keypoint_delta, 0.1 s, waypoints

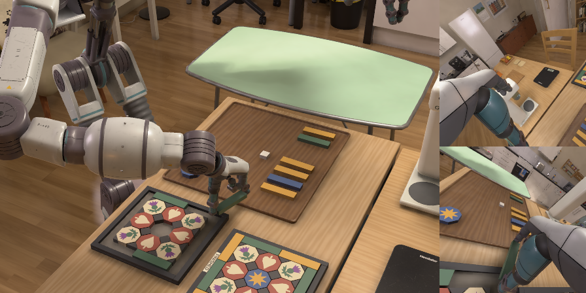R 13 1071 1222, 1 100 0, 75 -1 66, 67, tips 21 -1 155, 22 117 156, 9 55 79. L 370 636 1437, 0 100 0, -65 0 76, 119, tips 22 14 152, 30 -130 154, 6 -130 154. Camera 1135, -1 59 80, 100 1 0

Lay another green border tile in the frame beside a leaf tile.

R455499445521500499473501501t500505501i500495501m500499501 L500499500
